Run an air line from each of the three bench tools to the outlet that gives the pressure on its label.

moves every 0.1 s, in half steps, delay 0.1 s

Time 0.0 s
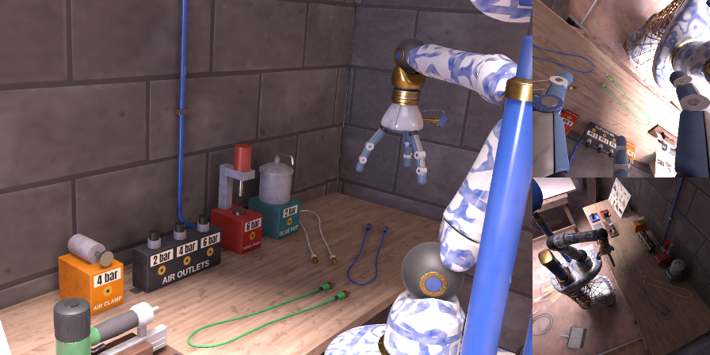C516 R579580571500600500449500414142t500418647i571541647m429541647e615531500

hold
B500497498
B499489493
B498478486
B496468480
B495461475
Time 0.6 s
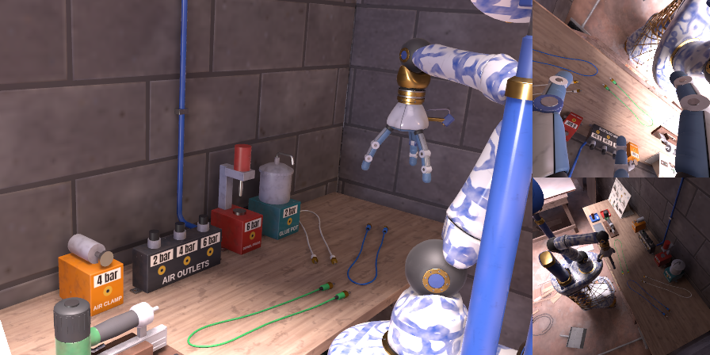C516 R585579576500600500446500416142t500418647i571541647m429541647e618531503

B495457472
B495456471
B496458473
B496463476
B497471481
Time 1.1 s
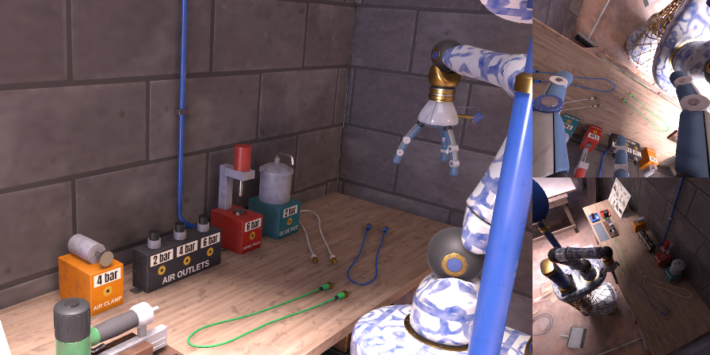C516 R610580596500600500438499422142t500418647i571541647m429541647e635531521

B498481488
B499491495
hold
hold
hold
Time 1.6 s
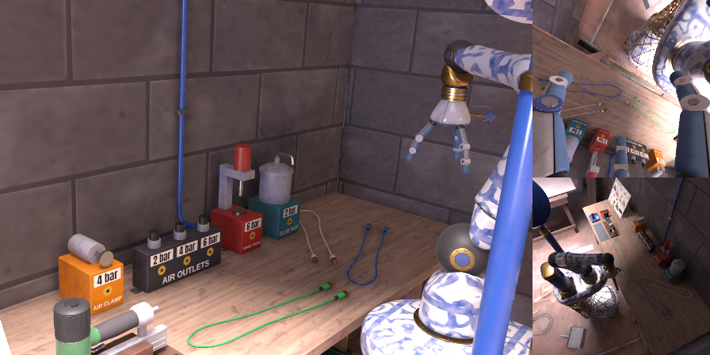C516 R615579600500600500436499423142t500418647i571541647m429541647e639531524

hold
hold
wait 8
R481502505501506505500t500503500i498499500m502499500
R458504508504512514500t500508500i493496500m507496500
R437506512507518520500t500512500i490494500m510494500
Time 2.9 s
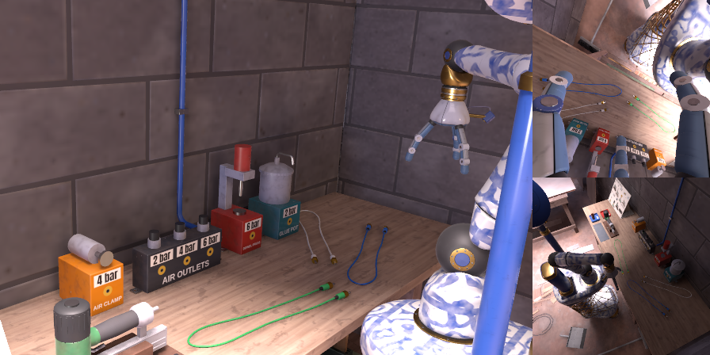C516 R614580600498600500435499424142t500419647i570541647m430541647e639530524

R425506514509522524500t500510500i491495500m509495500
R415508515506524526500t500508500i491495500m509495500
R412508516502526529500t500506500i491495500m509495500
R412508516501528531500t500505500i491495500m509495500
R412508512501528531500t500506500i491495500m509495500
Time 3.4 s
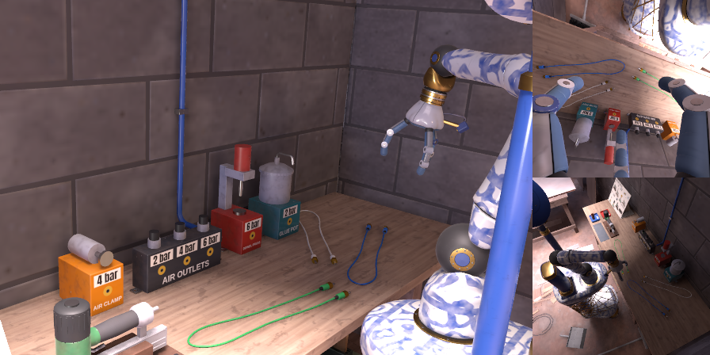C516 R593582604479597507422487438114t500434647i556532647m444532647e636529525

R412508509497528529500t500507500i491495500m509495500
R412506509494530527500t500507500i491494500m509494500
R413508510491530527500t500508500i491494500m509494500
R415508507491530527500t500508500i490494496m510494496
R418508506490530525500t500508500i490494492m510494492
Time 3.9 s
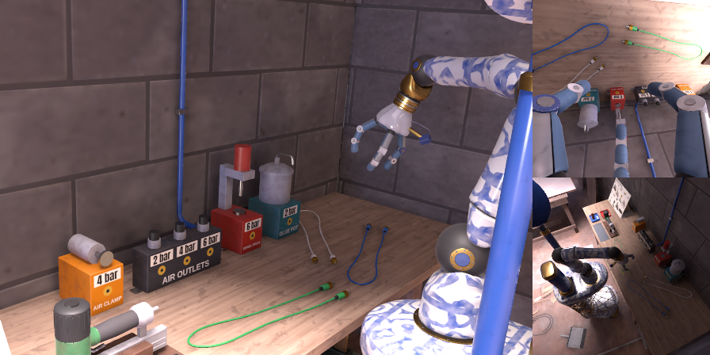C516 R570584607459590512414466461087t500444647i543524647m457524647e631528527

R419508504489530524500t500508499i490494488m510494488
R419508504488530525500t500510495i490495489m510495489
R424508504486530524500t500512491i490495493m510495493
R426508504487530523500t500512489i491495497m509495497
R427510502485530522500t500512490i495497499m505497499
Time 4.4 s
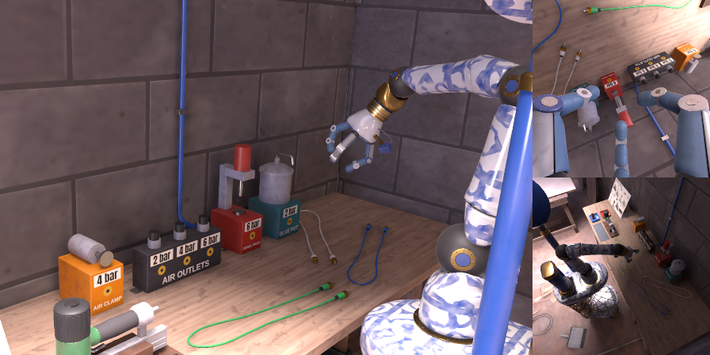C516 R548585609444582516417445490051t500460642i526515633m474515633e624526530

R430510501484530521500t500509494i495497500m505497500
R434510503484530521500t500507497
R435512504485530519500t500505499
R438514503485530519500t500505500
R442514504483532518500t500504500
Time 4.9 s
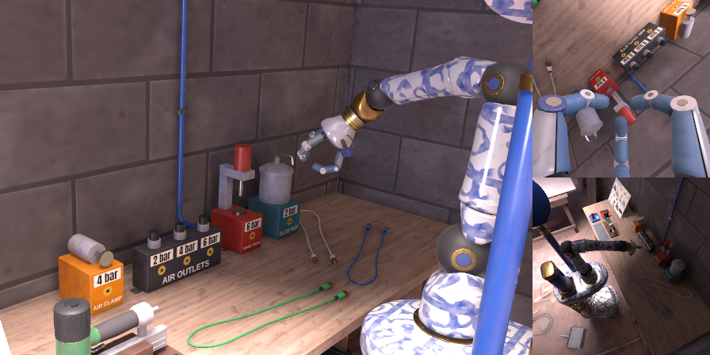C516 R530588610436574521429433520031t500474632i519511633m481511633e616525532

R445514503483532518500t500503500i498499499m502499499
R447516504483532518500t500505498i493496496m507496496
R451518504482532515500t500501500i498499499m502499499
R455520506482530515500i502501501m498501501
R459520507482530515500
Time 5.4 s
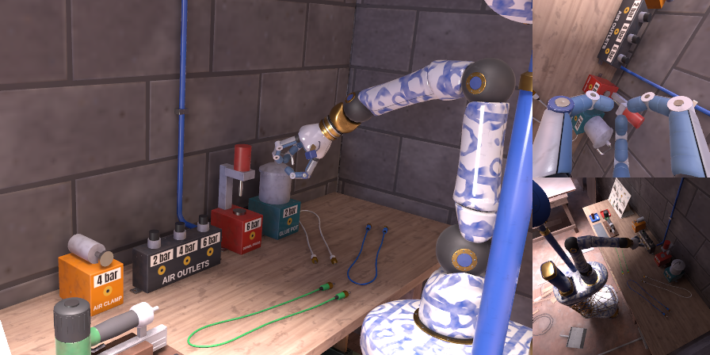C516 R515592611433568529449429549020t500480631i515509631m485508631e607525534

R462524506483532513500
R466524506483532513500
R471526506483532513500
R474528508483532513500
R477530508484534512500
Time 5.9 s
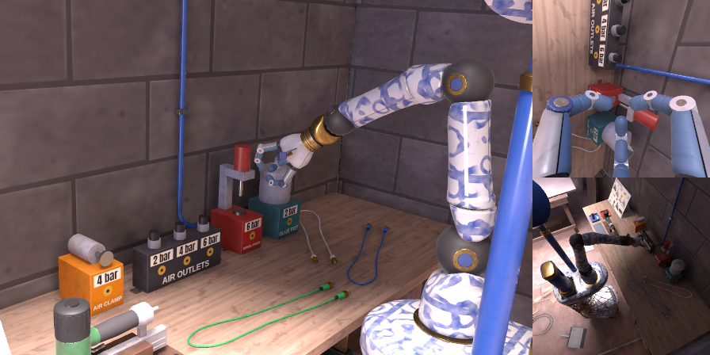C516 R505599614434565538479436573027t500479632i518511633m482511633e597526537

R480532507482534511500
R484534507482534511500
R488536509485534510500
R493538508485534510500
R497540505485534510500
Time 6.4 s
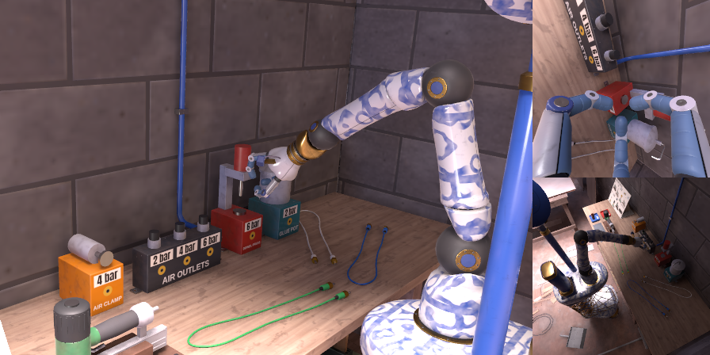C516 R501607616441566546506446584027t500479632i518511633m482511633e589527537

R501544505484534507500
R502544504487536506500
R507544504487536506500
R512546503487536506500
R519548504487536506500
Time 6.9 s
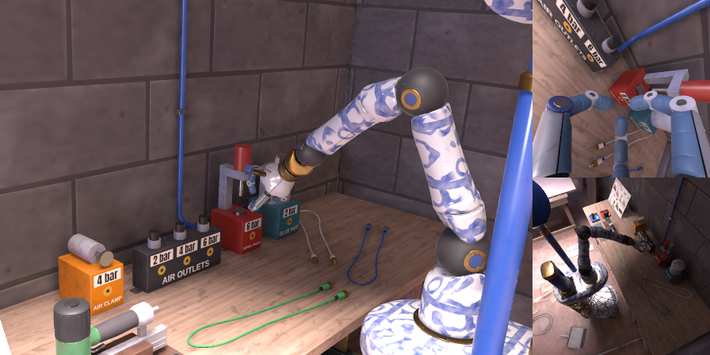C516 R502620618453569555540461583027t500479632i518511633m482511633e572533530

R521550500488536505500
R525550496489538503500
R529550494491538504500
R533548491492538502500
R537548491492538502500
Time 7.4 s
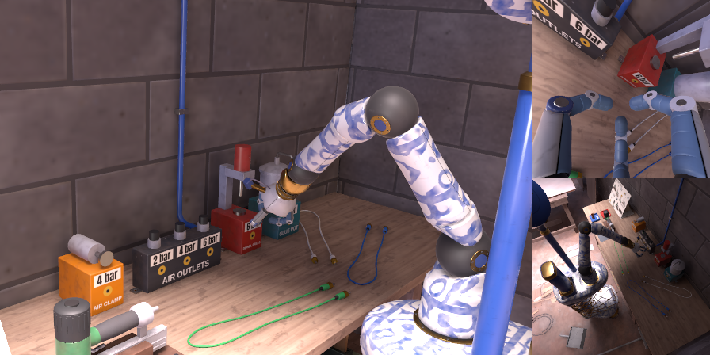C516 R508632617468573560565471570027t500479632i518511633m482511633e560541520

R538548487492538502500
R542546487493538500500
R547540483494538499500
R549534480495538497500
R554530478497540498500
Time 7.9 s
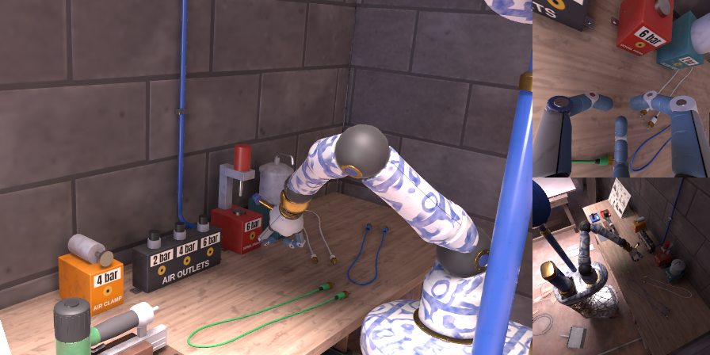C516 R519644614488577562586476545027t500479632i518511633m482511633e546558505

R556530475498540496500
R558532471498538496500
R559534470499538495500
R560538468500538493500
R558540467501536491500
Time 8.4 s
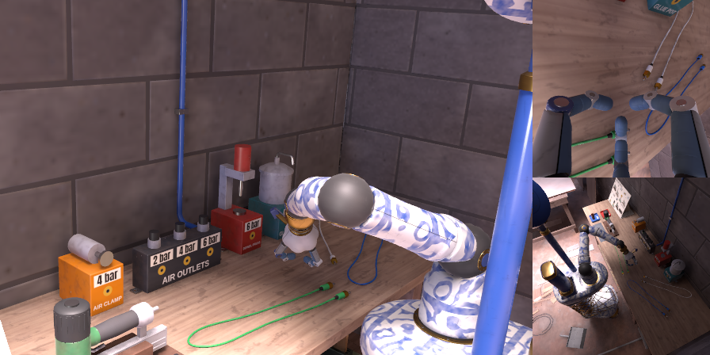C516 R534653607512579560596475514027t500479632i518511633m482511633e539577493

R553536468502532492500e493570473
R546532473501526494500e495558481
R534526481500520496500e496540491
R524518486499516497500e497526498
R514508492e499514497
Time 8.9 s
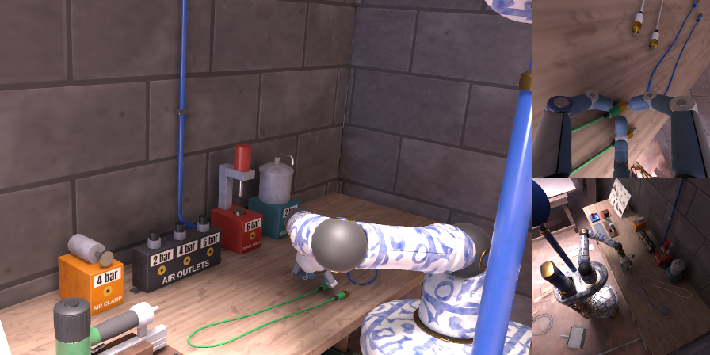C516 R548662599532577555594469488027t500479632i518511633m482511633e537593486

hold
R500500500498500499500
hold
hold
R503506502
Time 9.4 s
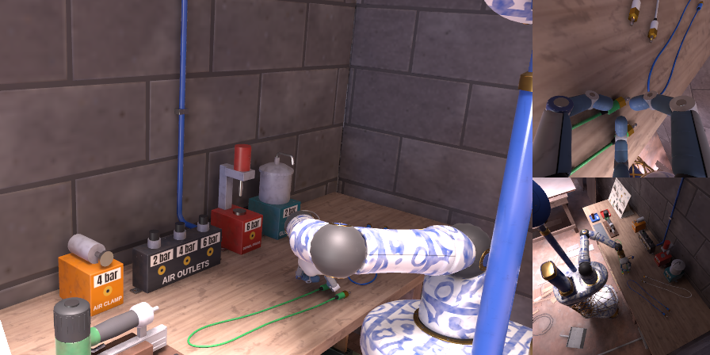C516 R549663598535577554593468484027t500479632i518511633m482511633e537595486

R505514503
R505520503
R503522502
R502518501
R500514500
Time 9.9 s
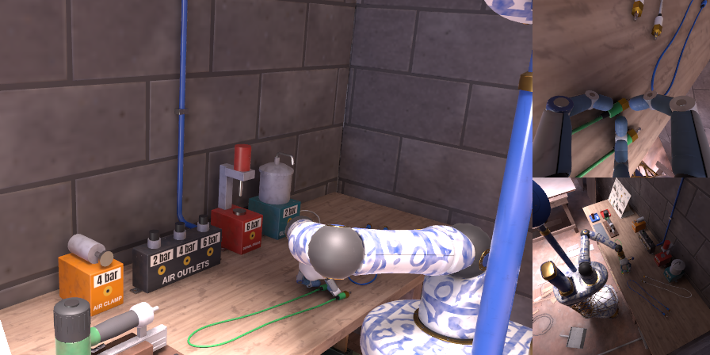C516 R550667598535577554593468484027t500479632i518511633m482511633e536596487

R500510500
hold
Rt500504501i496497500m504497500
Rt500504501
Rt500504501i496498500
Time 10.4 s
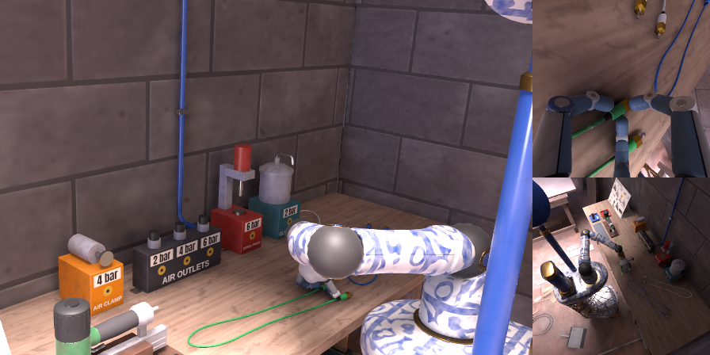C516 R550668598535577553594469484025t500480632i518510633m483512632e536596487

R504508500t500504501i495498500m503496500
Rt500499500i495498500m499499500
Rt500498500i498499500
Rt500503498i495497497m504496497
R502508501
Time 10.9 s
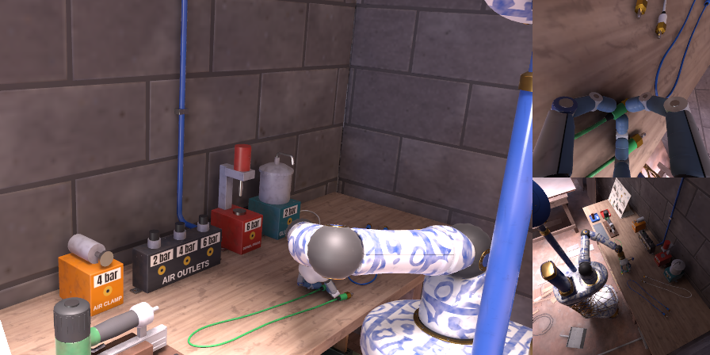C516 R550668598535577554594469484017t500483632i514507633m486510633e536596487

R502504501
R502500501
R502494501i496498498m505495496
R502484501t500504498m506495495
R500478500t500505498i497499499m508494495
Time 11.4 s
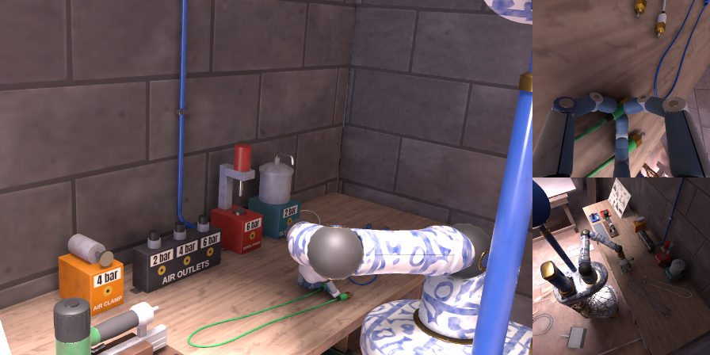C516 R550668598535577553593468484013t500484632i511506631m486509633e536597487

R500474500t500506497i497499499m508494494
R500472500m508493494
R500470500t500507496i497498499m509492493
R500476500i497498499m509491492
hold
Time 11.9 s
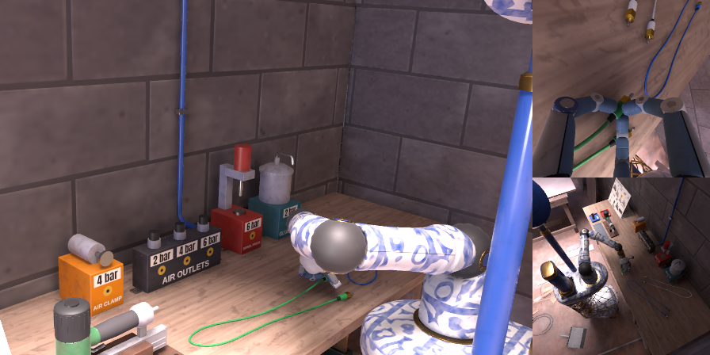C516 R550661598535577553593468485011t500485632i508505630m488510633e537593486

hold
hold
Rt500508495i498499500m509490491
hold
hold
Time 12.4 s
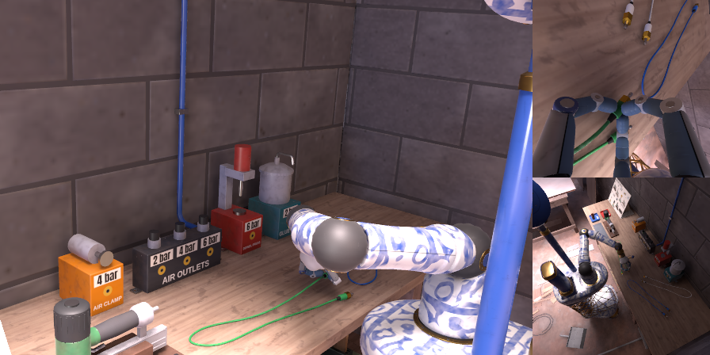C516 R550659598535577554593468484011t500485632i508505630m487509633e537593486

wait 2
Rt500508494i499499500m509489490
R489492498500496500500
R472478496503490499500i499500501
R454468492504482498500
R438464487504472498500
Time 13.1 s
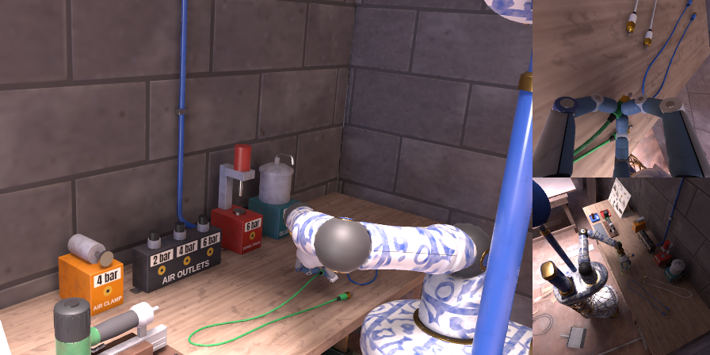C516 R545656597532576557594467491011t500485632i509505631m487509633e539592483

R434470487505466499500
R437484485505464499500i499500501m510488489
R442494485505462499500
R445498487505462499500
R448498486507462500500e522482482
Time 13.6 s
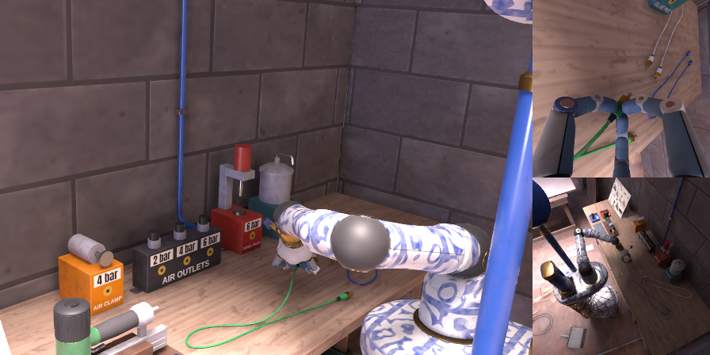C516 R530651594515573567592466517011t500485632i509505632m487509633e545588478

R448500486507462500500
R448500486507462500500
R446500485506462501500t500509493m511488488
R446500485506462501500t500510493i497498498m512487487
R447500488505462503500t499511492i495497497m513486486
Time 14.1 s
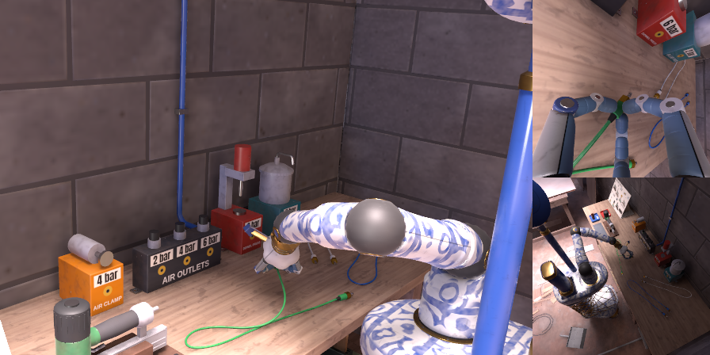C516 R513651591488568573580463548012t500485632i509505632m487509633e550577477

R449502489503462502500m514486485
R449502489503462502500
R444502489505462503500m513486486
R439502490505462503500
R431506492504462505500
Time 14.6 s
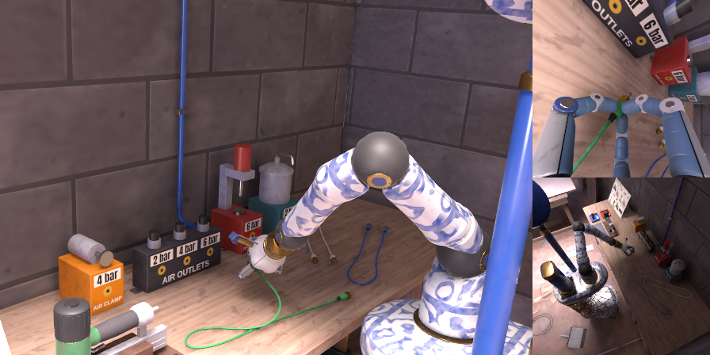C516 R500652588465564568562461568011t500485632i509505631m487509633e552556494

R422512494504462505500t499511492i497498499
R417514500502462504500
R416516509501464505500
R423516520501470505500
R436516530501478503500
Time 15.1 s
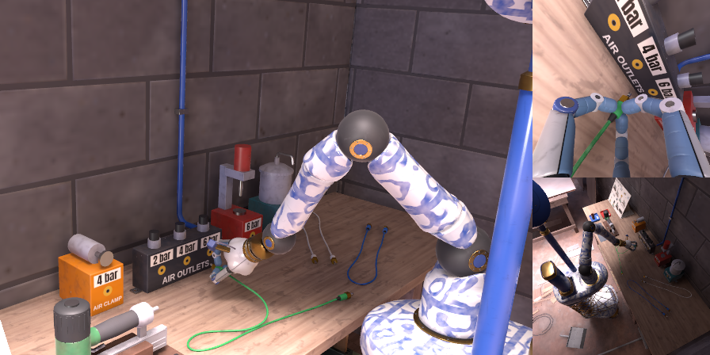C516 R478655588443559557539459582011t500485632i509504631m487508633e548551518

R453514533499484502500
R467510529499490502500t499511492i497499500m514486485
R481508521497494501500
Rt499510493i499500500m512487487
Rt499508494i500501500m510489489
